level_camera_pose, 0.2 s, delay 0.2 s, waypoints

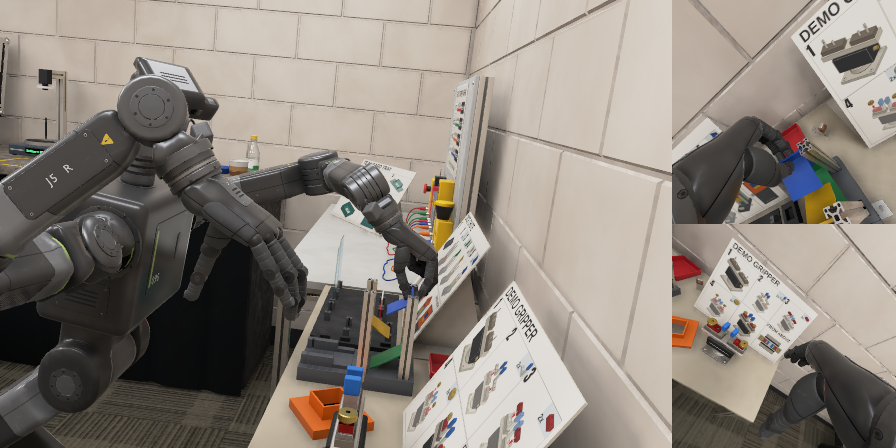R -83 228 653, 0 100 0, 99 0 -10, 96, tips 15 -12 123, 21 106 124, 4 106 125, -13 107 122, -28 104 102. L 181 348 1102, 4 100 1, -99 4 11, 2, tips 15 -38 124, 23 -55 125, 6 -55 125, -10 -43 56, -22 -42 51. Base. Camera 524, 2 20 98, 100 -10 0
R479557413500600500599500490096t500500500i500500500m500500500r500500500l500500500 L545587526504600501401504511002t500500500i500500500m500500500r500500500l500500500 B500500500

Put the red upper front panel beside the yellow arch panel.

L545587526504600500401503511013t500505500i500495500m500495500r500501504l501503505
